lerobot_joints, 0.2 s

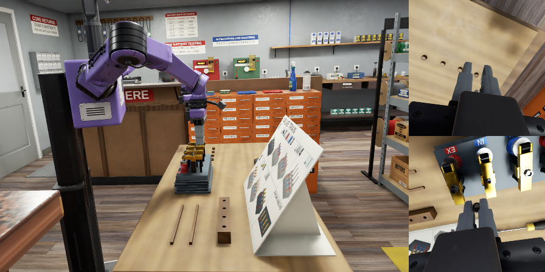R joints 137 59 34 126 -56 -80 -86, 409 -258 192, 0 -1 -100, 31 95 -1, 10. L joints 130 43 43 119 -51 -74 -104, 434 183 196, 0 0 -100, 7 100 0, 17. Torso joints 828. Base. Camera 231 -1293 474, 18 95 -25, 98 -20 -5
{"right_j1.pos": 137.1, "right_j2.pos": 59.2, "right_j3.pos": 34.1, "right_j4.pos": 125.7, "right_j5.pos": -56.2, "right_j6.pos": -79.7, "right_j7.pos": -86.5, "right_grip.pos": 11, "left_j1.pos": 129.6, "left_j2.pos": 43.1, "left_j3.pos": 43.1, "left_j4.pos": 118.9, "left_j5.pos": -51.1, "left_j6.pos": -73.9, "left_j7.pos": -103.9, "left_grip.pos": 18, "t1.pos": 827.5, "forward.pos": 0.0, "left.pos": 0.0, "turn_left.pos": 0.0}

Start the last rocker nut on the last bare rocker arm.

{"right_j1.pos": 133.7, "right_j2.pos": 57.6, "right_j3.pos": 38.5, "right_j4.pos": 129.3, "right_j5.pos": -57.6, "right_j6.pos": -78.8, "right_j7.pos": -97.3, "right_grip.pos": 0, "left_j1.pos": 129.6, "left_j2.pos": 43.0, "left_j3.pos": 43.1, "left_j4.pos": 118.9, "left_j5.pos": -51.0, "left_j6.pos": -73.9, "left_j7.pos": -103.9, "left_grip.pos": 18, "t1.pos": 827.0, "forward.pos": 0.0, "left.pos": 0.0, "turn_left.pos": 0.0}
